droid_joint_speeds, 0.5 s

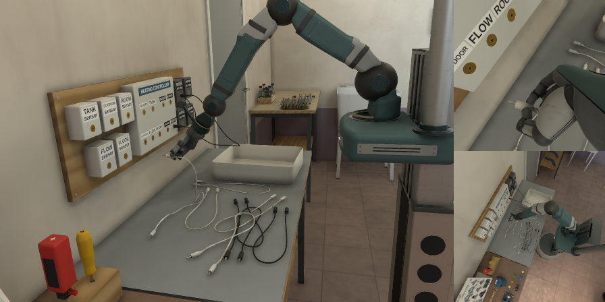R joints -4 44 103 -4 101, 698 75 204, 52 63 -57, 30 -77 -57, 1, tips 18 34 106, 19 56 108, 7 45 63. Torso joints 757. Base. Camera 173 1135 566, 28 -92 -28, -96 -28 -5

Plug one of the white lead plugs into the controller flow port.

[0.12, -0.01, -0.29, 0.41, 0.43, 1.00, 0.000, 0.000, 0.000, 0.000, 0.000, 0.000, 0.000, 0.000, 0.000, 0.000, 0.000, 0.000, 0.000]
